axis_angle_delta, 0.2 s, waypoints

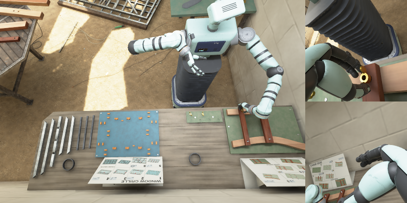R 376 -117 1336, 23 91 -34, 97 -25 -1, 81, tips 13 -10 103, 18 89 104, 3 90 105. L 508 237 939, 11 6 -99, 86 49 12, 20, tips 12 -23 104, 20 -56 105, 5 -56 105. Base. Camera 879 -360 2136, -36 -4 -93, 1 100 -5

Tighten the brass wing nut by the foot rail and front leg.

right position: 0.0 0.0 0.0; rotation: 0.37 0.45 -0.81 0.3; thumb: 0.0 0.0 0.0
left position: 0.0 0.0 0.0; rotation: 0.18 -0.01 0.98 0.7; gripper: 1.8; thumb: -0.1 -0.1 0.0; index: 0.1 0.2 0.0; middle: 0.0 0.0 0.0
base: 0.0 0.0 0.0
